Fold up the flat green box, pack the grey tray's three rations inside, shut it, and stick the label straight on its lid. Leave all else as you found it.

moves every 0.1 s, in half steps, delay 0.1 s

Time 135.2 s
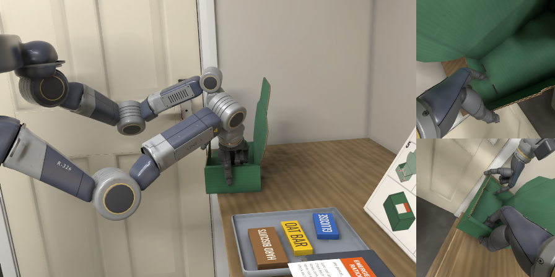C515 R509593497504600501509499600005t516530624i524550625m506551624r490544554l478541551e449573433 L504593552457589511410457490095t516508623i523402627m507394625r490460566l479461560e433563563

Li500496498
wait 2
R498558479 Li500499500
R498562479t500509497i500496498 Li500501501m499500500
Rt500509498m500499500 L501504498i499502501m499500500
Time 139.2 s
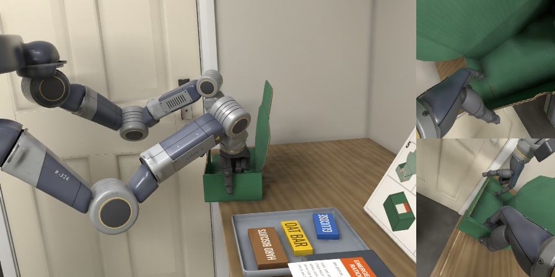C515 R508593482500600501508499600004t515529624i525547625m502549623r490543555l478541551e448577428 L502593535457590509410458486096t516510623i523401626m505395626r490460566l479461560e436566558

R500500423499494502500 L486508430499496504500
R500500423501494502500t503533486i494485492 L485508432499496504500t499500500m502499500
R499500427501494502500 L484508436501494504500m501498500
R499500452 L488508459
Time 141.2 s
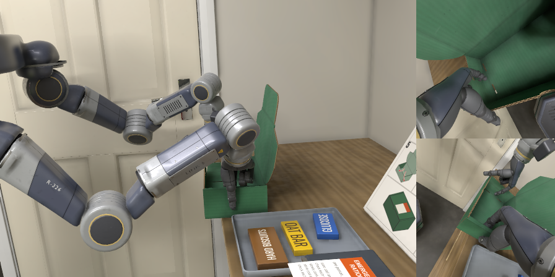C515 R508593462500600501502499600004t515530624i523548625m508549624r490544555l478541551e448580418 L500593517456590507411458482096t516512623i523403627m505394625r490460566l479461560e441567550

Li501492498m500494500
Rm498492496 Lt500501500i501493498
Lm501494499
Ri495481490m499491494 L496508501499500504500i500496498
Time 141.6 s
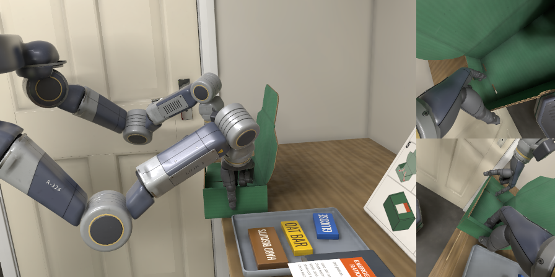C515 R508593462500600501502499600004t514530624i523549625m506550624r490544555l478541551e448580418 L500593517456590507411458482096t515512623i524396625m505394626r490460566l479461560e441567550

Rm499490493
Rm499491495 Li499496499
Ri496482491m498493497
hold
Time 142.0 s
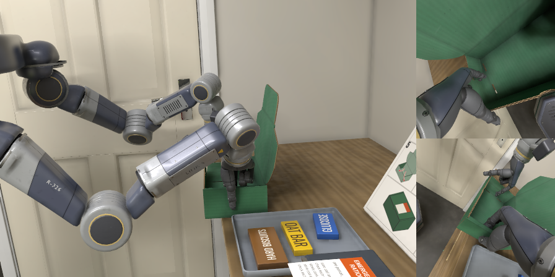C515 R508593462500600501502499600004t514530624i522548625m508549624r490544555l478541551e448580418 L500593517457590507411458482096t515512623i524395625m506394625r490460566l479461560e441567550

Li499496498m501494499
Rt503532487m499491495 Lm502494500
Rm499490494
Li499497499
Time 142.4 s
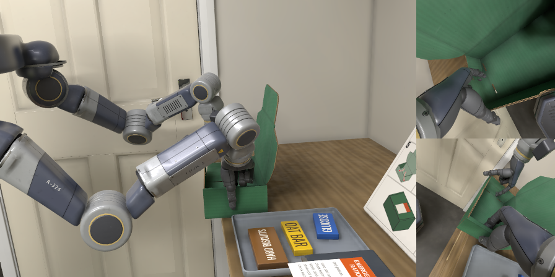C515 R508593462500600501502499600004t514530624i522549625m507550624r490544555l478541551e448580418 L500593517457590507411458482096t515512623i524394624m506394625r490460566l479461560e441568550

Rm498492495 Li499498500m502494499
Rt501518494i498490495m499495497
R499498498499502502500t500502500i500499500m500499500r500500501 Li499498499
R499498496499504502500t500499500i500501500m501501500
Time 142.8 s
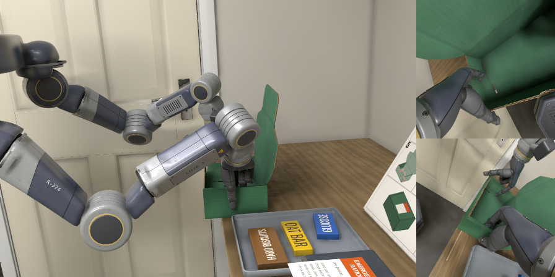C515 R508593462500600501502499600005t514530624i522549625m506550624r490544555l478541551e448580418 L500593517457590507411458482096t515512623i524394624m506394625r490460566l479461560e441567550

R497498495t500498500i500502500m501502500
R497498495500504500500t500497499i500505500m501503499
R497496495500504500500t500494500i500510500m501510500r500499501l500500501 Li499500500
R497496495500504500500t501492500i501520499m500518500r500498503 Li499501500
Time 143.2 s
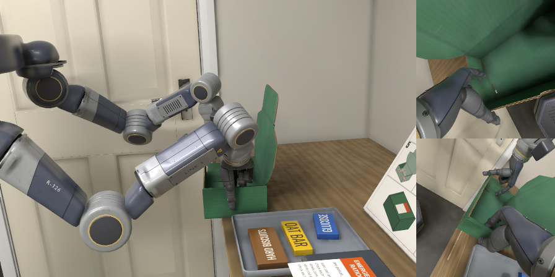C515 R508593462499600500504500600011t514527624i522552626m507554624r490544556l478541551e448580418 L500593517457590507411458482096t515512623i524394624m506394625r490460566l479461560e441567550

R497498497t501496500i501519498m499513501r500497507l501498505 Li499503501
R496482499500502500500t501501500i501510499r500499504l501499503 Li498505502
R498448501t500503500i501501500r500499504l501499505 Li498506502
R503432519502504501500r500500503l501499504 Li498507502
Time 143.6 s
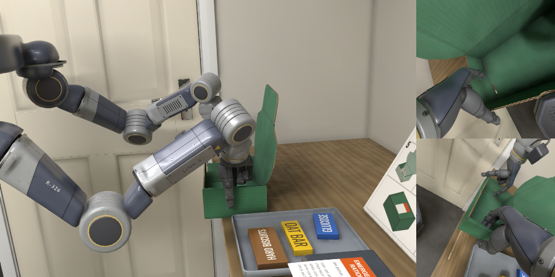C515 R507590461499600500506500600032t515523624i523571625m506569625r490541562l478540555e447580418 L500593517457590507411458482096t515512623i524395624m506394626r490460566l479461560e441567550

R509448550504508501500
R514476572506510500500t500501500r500500502 Li500503501
R515498583506512500500r500500502l500500501 Lm502494499
R512524578506510500500t501512499
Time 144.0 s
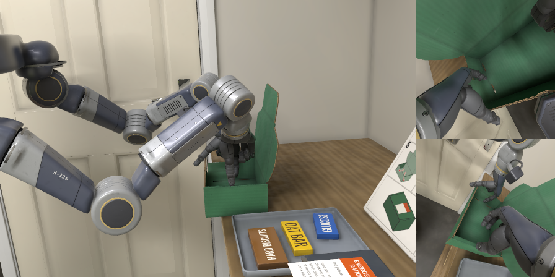C515 R510580472499600503512497599042t514512625i524569625m506569625r490541565l479539559e452574423 L500593517457590507411459481096t515512623i523402626m504392625r490460566l479461560e441567550

R507554558504506499500t502519498
R503586536t502530498 Lm505499500
R501616519504500501500t503542498 Li497500500m506501501
R508504500499500502500t504543498i500507500m500507500 L508506502500500500500i497499499m506504501
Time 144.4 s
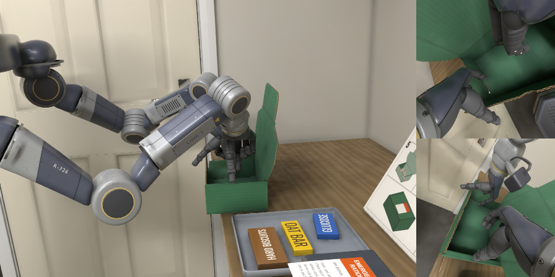C515 R511582481502600501517499598064t512490623i524569625m506569625r490541566l479539560e452572427 L499593517456590506411458481096t515512623i525402627m504387624r490460566l479461560e441567550

R509502498503498503500t505542498i500515500m500516500 Li497498499m506506502
Rt507532495m500514500 L507504496m507508502
Li498497499m510509502
Rt505529496 Li498496499m511510502
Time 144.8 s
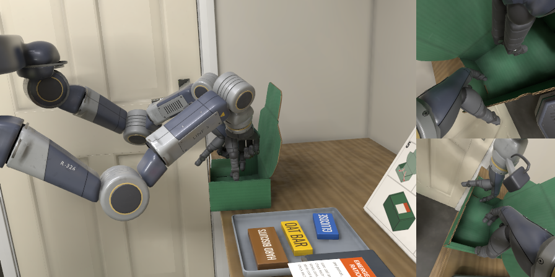C515 R513582480501600497517503598063t514505624i524583625m506583625r490541566l479539560e454570428 L501593519458590507411460478096t515512623i523404627m501387624r490460566l479461560e440568551

Rt506529496 Lm511512502
Rt506529496 Li499498500m512514503
Rt507530496 Lm512516503
Li499497499m512518503
L495502488t500490501i500504500m508517502
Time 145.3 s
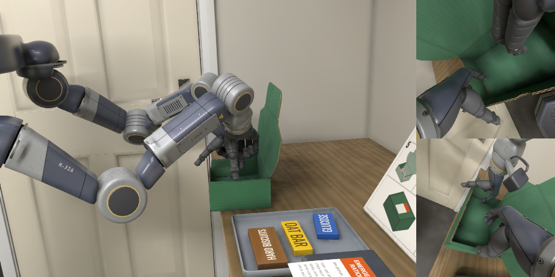C515 R513581480501600499517501598063t513506624i524584625m506584625r490541566l479539560e453571428 L501593519457590507411460477096t515512623i523402626m502386624r490460566l479461560e440567551

Rt507531496 L496496491495508495500t500483501i501509499m505521501
Rt507530497 L497486495496508484500t500485501i501507499m505520502
Rt503513498 L495474505497502474500t499487500i501508499m500511500
Rt501501501 L490468506498500468500t499486500i500510500m499512500
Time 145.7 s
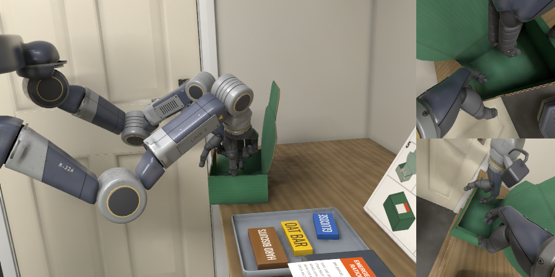C515 R513582482501600500517500599038t519532621i524584625m506584625r490541566l479539560e453571428 L501592518465594506408467480072t515496624i524411626m507406625r490460566l479461560e439569552

Rt500495502 L487470511500500471500t500487500i500511500m500512500
Rt499490502 L485476517499500475500t500489500i500511500m500512500
Rt498486502 L485482525499500481500t500491500i500512500m500512500
R497510497t498483502 L487486534500500485500t500491500i500513500m500512500
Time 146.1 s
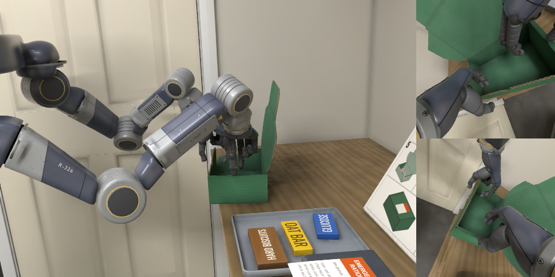C515 R512581482502600501517499599040t519529622i524584625m506584625r490541566l479539560e452571428 L499586521486599505403487480043t515480624i524425626m507421625r490460566l479461560e431573555

Rt498482502 L488490538499502487500t500491500i500512500m500512500e459510522
Rt498484501 L488492538499504487500t500491500i500507500m500511500
Rt498487501 L489492539496506484500t501497499i500504499m500502499
Rt499496500 L492494537493510481500t501487496i499509497m499506497r500500498l500499498
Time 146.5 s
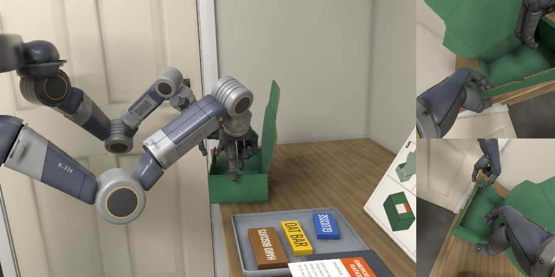C515 R512583482501600501517499599060t516510624i524584625m506584625r490541566l479539560e452572428 L497584530496600505402497482018t515470624i524438626m506436626r490460566l479461560e422576560

Rt499501500 L492494535491516479500t502478492i498512496m499511496r500500497l501500497
L494496536490520477500t502479492i498512496m499511496r500500497l501499497
Rt500502500 L496498536490522475500t501489496i499507498m500506498r500500497l501499497
L496498536490522475500t499514506i501492503m501493504r500500502l500500502
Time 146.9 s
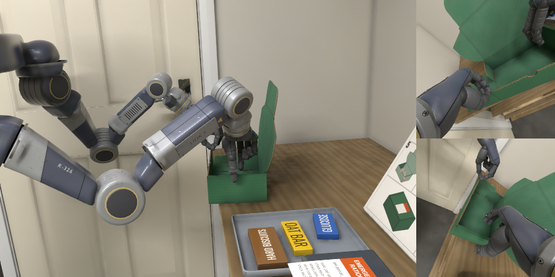C515 R512583482501600501517499599061t515509624i524584625m506584625r490541566l479539560e452572428 L496583539516599496401516497000t516453619i523446623m505446621r490460562l479460556e404585558

L497496534488522474500i501492502m501493504r500499503l500500502
L495498534488520474500t500512504
L486506529492518477500r500500502l500500502
L475512522493516481500t500502500e456522470
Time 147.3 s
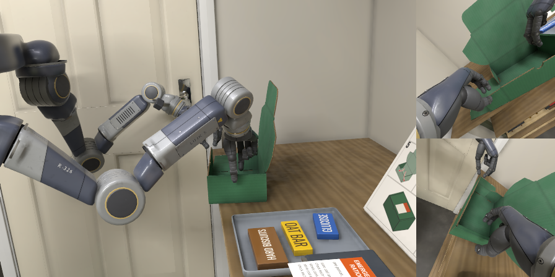C515 R512583482501600501517499599060t515509624i524584625m506584625r490541566l479539560e452572428 L496583546533593485406534509013t515467624i524439625m506439625r490459565l479460559e394591553

L458522509494512486500l500501501e453528452
L447532496497508489500e455534430
L451540482500506494500
L463550467500508500500i500503500
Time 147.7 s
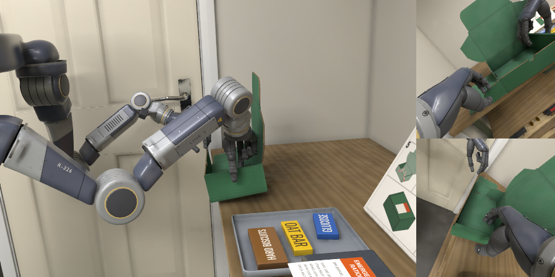C515 R512583482501600501517499599060t515509624i524584625m506584625r490541566l479539560e452572428 L487586547541589480411544513015t515468624i524437625m506439625r490460566l479461560e386596543

L481556455501508504500
Rr500499500 L498558454500508506500e506518425
L508548471i502487506
Li502483506
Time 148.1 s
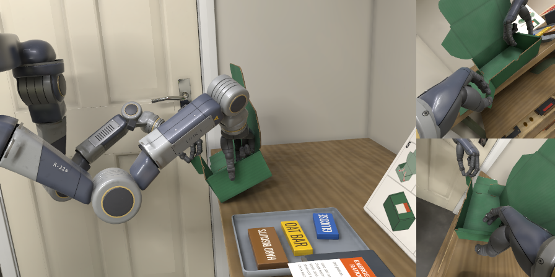C515 R511582482503600501517499599060t515509624i524584625m506584625r490540566l479539560e452572428 L482593539542588478413546517010t515468624i522450622m506436626r490460566l479461560e384601526

Li502483505
Rr500500501 Li502482505m500503499
L510524494i502481505m500505499
Li502480504
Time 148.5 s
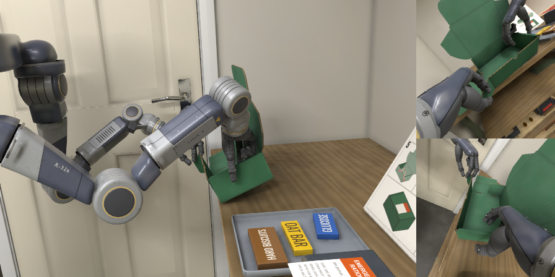C515 R512582482502600501517499599060t515509624i524584625m506584625r490540566l479539560e452572428 L482593539543588478413547517013t515468624i523447623m506434626r490460566l479461560e384601523

Li502479504m501507498
Li502478504m501508498
Li502478504m501509497
R504502499 Li502478503m500511497
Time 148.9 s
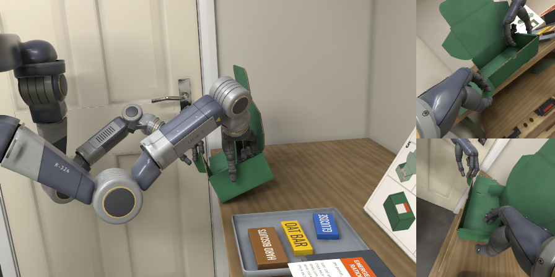C515 R512582482502600501517499599060t515509624i524584625m506584625r490540566l479539560e452572428 L482593540543587478414547517015t515468624i523443625m506433627r490460566l479461560e384601523

Li502478503m500512496
Li502480502m500513496
Lm500511496
Li499501500m500505498
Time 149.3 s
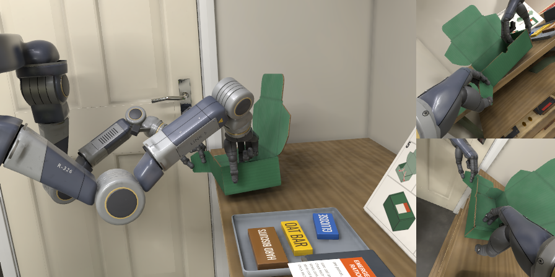C515 R513583482501600501517499599060t515509624i524584625m506584625r490540566l479539560e452572428 L484596539541588477413545518021t516468624i526422628m506442624r490460566l479461560e385601523

Li499505499
Li498509499m500503499
Li498510499m500501499
Lt498499500i498510499
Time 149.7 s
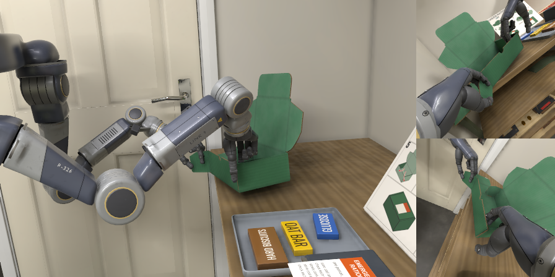C515 R512583482501600501517499599060t515509624i524584625m506584625r490540566l479539560e452572428 L484596539540589478412544518018t516469625i525429627m506443624r490460566l479461560e385601523

R498488499t500508500i500492500m500492500 L499500498501500502500i498510499m500499500
R498464499t500512500i500487500m500488500 L499498498503500503500i498509499m500499501
R501450502502502501500t500512500i500488500m500488500 L499496496505500504500i499507498m500498501
R505454512502504501500t500509500i500495500m500495500 L500496494507500504500t499499499m500498501
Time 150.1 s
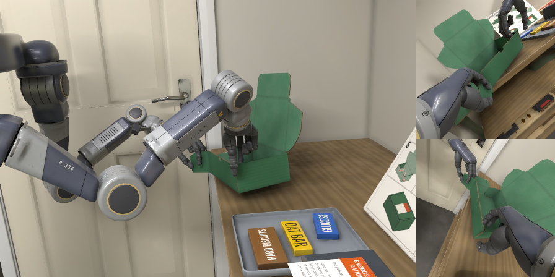C515 R513578482501600501517499599042t515518624i524574625m506575625r490540566l479539560e453570428 L484596539539590479411542518013t515468625i524438626m506442624r490460566l479461560e385601524

R512470524504506499500t500503500i500496500m500496500 L501496496507500504500m500497501
R521488537507508498500t500503500m500497500 L501496496505500505500
R527498545507510498500t500505499i499497500m500496499r500500499 L501496496505500505500m500498501
R529502547507512498500t500501500i500499500m500499500 L499496496507502504500i499499501m501499501
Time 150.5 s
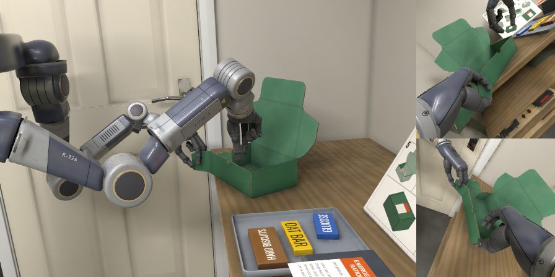C515 R516573489502600505522495597030t515524624i524569625m506569625r490540566l479539560e455565431 L484595538535592484410538520012t514467624i523441624m506439625r490460566l479461560e385601528

R528502549507512498500 L499496496t500501501m501499501
R528502549509512498500i500501500 L499496496502500501500i500499501
R528500549509512496500 Lt501500500i500499500
R527502547507512496500r500500501
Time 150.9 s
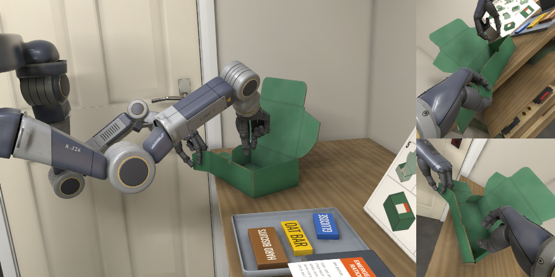C515 R523573500503599510531490595029t515525624i524569625m506569625r490540566l479539560e456560436 L484594538534593486409536522014t514468625i523440626m507438626r490460566l479461560e385600530

R521502537507510498500 Li500499500
R510500517
R501498502 Lm500500499
Li500499500
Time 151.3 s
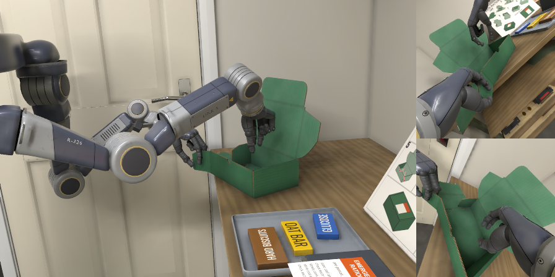C515 R527574507505599513536486592029t515525624i523569625m506569625r490540566l479539560e457556439 L484594538534593486409536522014t515467624i523439625m507438626r490460566l479461560e385600530

Lm499500499
Li501499500
hold
R495498495 L497498497m500501500
L495498495i500499500
R497498495
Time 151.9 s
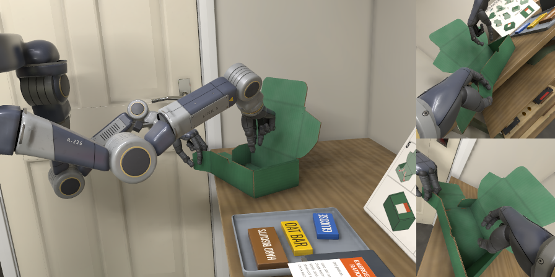C515 R527574507505599513536486592029t515525624i523569625m506569625r490540566l479539560e456556439 L484594538534593486409536522015t515467624i524438625m506438625r490460566l479461560e385600530

hold
R497498497 L498498499m501501500
hold
R494498492500508500500t500503500i500499500m500499500r500500499
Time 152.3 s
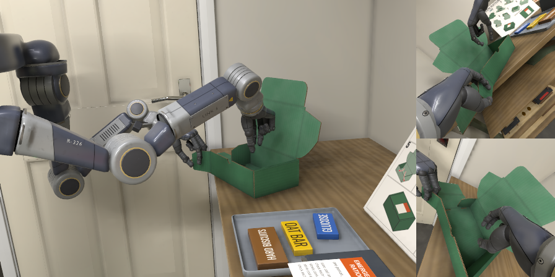C515 R527574507505599513536486592029t515525624i523569625m506569625r490540566l479539560e456557439 L484594538534593486409536522015t515467624i524438625m506438625r490460566l479461560e385600530

R486500484500524500500t500508499i500497500m500496499r500501498l500501498 Lm500502500
R480502476500534500500t500501500i500499500m500499500r500501500l501500500
R478500475500536500500t500498500r500500501l500500501 Li499500501
R480500476500536500500
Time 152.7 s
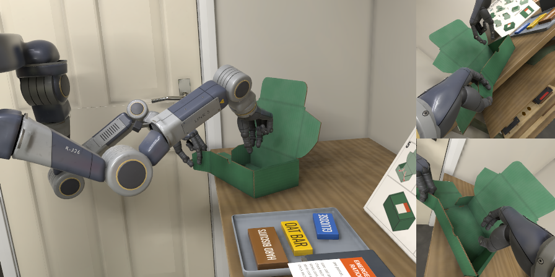C515 R525574504507599512550486586022t515529624i523567625m506566625r490541565l479539559e453564438 L484594538534593486409536522015t515467624i524438625m507438626r490460566l479461560e385600530

R480502474500536500500
R480502474500536500500 Li500501500
R480500476500536500500
R480504476498532499500
